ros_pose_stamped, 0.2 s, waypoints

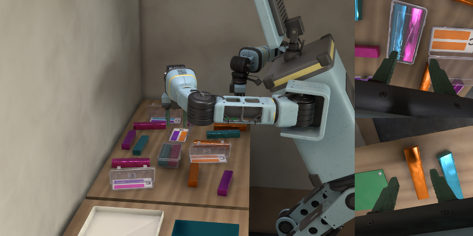R 364 -265 110, -1 -1 -100, -21 98 -1, 55. L 546 115 159, -1 1 -100, -99 -17 1, 55. Base. Camera -27 1970 950, 27 -89 -37, -96 -29 0
right_pose: {position: {x: 0.3637, y: -0.2647, z: 0.1102}, orientation: {x: 0.106, y: -0.994, z: 0.005, w: 0.005}}
right_gripper: {position: 0.0546}
left_pose: {position: {x: 0.5458, y: 0.1147, z: 0.1590}, orientation: {x: -0.765, y: 0.643, z: 0.005, w: 0.001}}
left_gripper: {position: 0.0547}
base: {forward: 0.0000, left: 0.0000, turn_left: 0.000}

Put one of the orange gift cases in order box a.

right_pose: {position: {x: 0.3742, y: -0.2615, z: 0.0982}, orientation: {x: 0.107, y: -0.994, z: 0.005, w: 0.005}}
left_pose: {position: {x: 0.5458, y: 0.1150, z: 0.1586}, orientation: {x: -0.765, y: 0.644, z: 0.005, w: 0.000}}
